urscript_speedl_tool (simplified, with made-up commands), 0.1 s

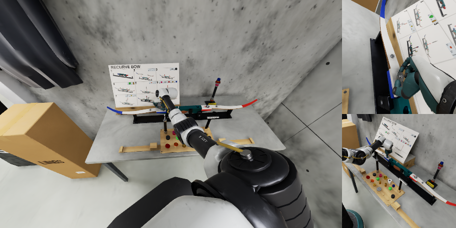R -91 642 650, 3 100 5, -83 -1 56, 14, tips 17 26 106, 18 66 108, 6 44 66, -10 42 58, -21 41 53. Base. Head -34 47. Camera 756, 0 73 68, 100 0 0

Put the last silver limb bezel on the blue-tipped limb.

speedl(in_tool([0.000, 0.000, 0.000, 0.00, 0.00, 0.00]), a=5)
rq_move(227)
set_thumb([0.000, 0.000, 0.000])
set_index([0.000, 0.000, 0.000])
set_middle([0.000, 0.000, 0.000])
set_ring([0.000, 0.000, 0.000])
set_little([0.000, 0.000, 0.000])
set_base([0.000, 0.000, 0.00])
set_head([0.00, 0.00])
